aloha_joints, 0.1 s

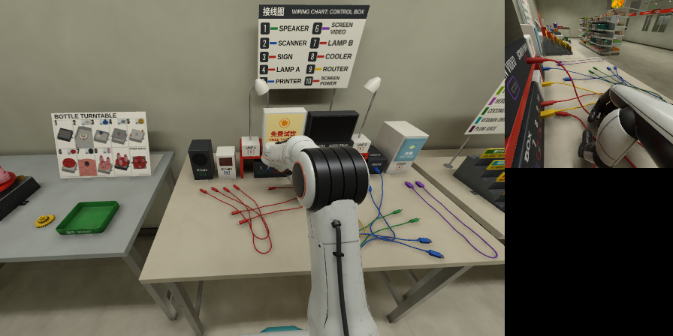R joints -4 30 92 -74 88 139, 668 -159 12, 39 -33 -86, -64 -77 0, 7, tips 24 46 154, 25 87 157, 9 61 106, -14 57 94, -30 55 84. Torso joints 341. Base. Head -3 37. Camera 29 152 622, 80 -4 -60, -5 -100 0
[-0.066, 0.530, 1.614, -1.293, 1.540, 2.429, 0.05, 0.024, 0.046, 0.154, 0.025, 0.087, 0.157, 0.009, 0.061, 0.106, -0.014, 0.057, 0.094, -0.030, 0.055, 0.084, 0.341, 0.000, 0.000, 0.000, -0.051, 0.644]

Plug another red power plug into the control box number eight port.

[-0.065, 0.537, 1.618, -1.292, 1.529, 2.441, 0.05, 0.025, 0.046, 0.155, 0.025, 0.087, 0.157, 0.009, 0.061, 0.106, -0.014, 0.057, 0.094, -0.030, 0.055, 0.084, 0.341, 0.000, 0.000, 0.000, -0.051, 0.644]
